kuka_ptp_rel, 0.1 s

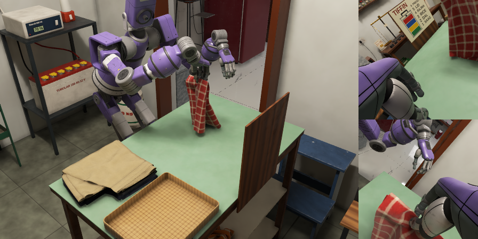R joints 116 27 -54 80 102 -92 -36, 538 -42 1055, 0 1 -100, -3 100 1, 0, tips 20 43 122, 20 58 126, 4 53 124, -12 49 122. L joints 57 31 14 124 -123 104 172, 490 260 952, 15 -9 -98, -85 49 -18, 20, tips 15 -29 124, 21 -64 126, 4 -64 126, -12 -65 122. Torso joints 351. Base. Camera 1422 -1183 1766, -56 63 -54, 76 65 -2

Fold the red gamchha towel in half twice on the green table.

R: PTP_REL {A1 0.54, A2 0.35, A3 0.49, A4 1.00, A5 0.40, A6 -0.44, A7 1.38}
L: GRIP(20.5)
